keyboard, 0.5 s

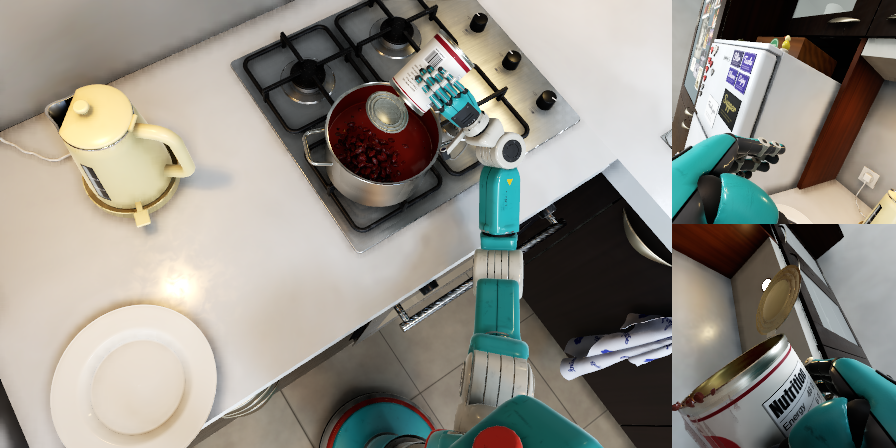R 184 667 487, -60 -6 80, -47 -79 -40, 63, tips 12 -7 82, 13 72 80, 2 71 83, -8 71 79, -19 68 68. L -17 565 -116, -37 21 90, 93 11 35, 63, tips 10 8 81, 14 -69 82, 3 -70 83, -8 -70 80, -19 -69 68. Camera 953, 6 93 35, 100 -7 0

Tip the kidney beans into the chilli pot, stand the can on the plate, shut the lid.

R> d13 f18 w7 k21 q1 j28 x10
